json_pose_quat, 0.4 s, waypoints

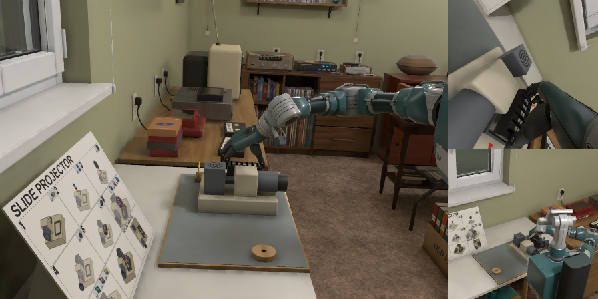R 582 -239 108, 4 -42 -91, 99 15 -2, 96, tips 15 -14 122, 21 99 124, 4 99 125, -13 92 122, -27 92 108. Camera 460 1011 555, 14 -94 -31, -99 -16 4
{"arm": {"position": [0.582, -0.239, 0.108], "rotation": [0.155, 0.635, 0.742, -0.147], "gripper": 0.096, "thumb": [0.015, -0.014, 0.122], "index": [0.021, 0.099, 0.124], "middle": [0.004, 0.099, 0.125], "ring": [-0.013, 0.092, 0.122], "little": [-0.027, 0.092, 0.108]}}

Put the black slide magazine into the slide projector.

{"arm": {"position": [0.582, -0.238, 0.107], "rotation": [0.172, 0.634, 0.736, -0.163], "gripper": 0.084, "thumb": [0.015, 0.016, 0.127], "index": [0.020, 0.084, 0.126], "middle": [0.004, 0.087, 0.125], "ring": [-0.013, 0.090, 0.122]}}
